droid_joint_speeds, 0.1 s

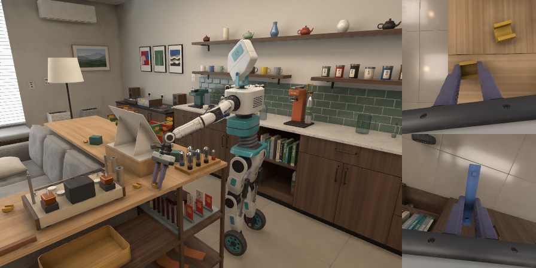R joints 111 74 -109 100 -84 90 -64, 430 -420 138, 0 0 -100, 100 -1 0, 19. L joints 90 110 -115 54 -90 50 37, 100 894 20, 2 40 -92, 100 -5 0, 33. Torso joints 407. Base. Camera -805 1749 661, 56 -78 -28, -81 -58 0

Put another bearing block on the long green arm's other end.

[0.00, 0.01, 0.00, 0.00, 0.00, 0.00, -0.01, 0.93, -0.20, 0.10, 0.44, 0.14, -0.14, 0.21, 0.02, 0.83, 0.000, 0.000, 0.000, 0.00]
